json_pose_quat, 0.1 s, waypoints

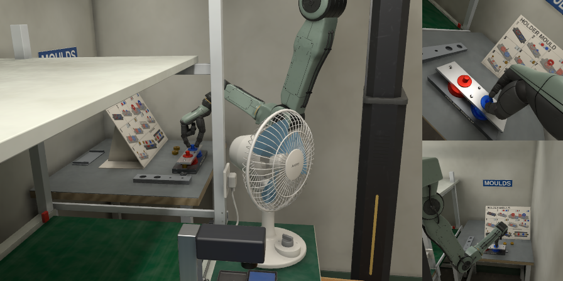R 599 -142 873, 2 5 -100, 93 37 4, 6, tips 19 37 148, 22 71 150, 8 54 76, -14 52 67. Base. Camera -59 1437 1371, 33 -90 -27, -94 -33 -3
{"arm": {"position": [0.599, -0.142, 0.873], "rotation": [0.004, -0.563, -0.826, -0.025], "gripper": 0.006, "thumb": [0.019, 0.037, 0.148], "index": [0.022, 0.071, 0.150], "middle": [0.008, 0.054, 0.076], "ring": [-0.014, 0.052, 0.067]}, "base": [0.000, 0.000, 0.000]}

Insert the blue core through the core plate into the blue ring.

{"arm": {"position": [0.600, -0.144, 0.887], "rotation": [0.005, -0.563, -0.826, -0.023], "gripper": 0.010, "thumb": [0.019, 0.033, 0.148], "index": [0.021, 0.075, 0.150], "middle": [0.008, 0.053, 0.077], "ring": [-0.014, 0.051, 0.068]}, "base": [-0.001, 0.000, 0.000]}
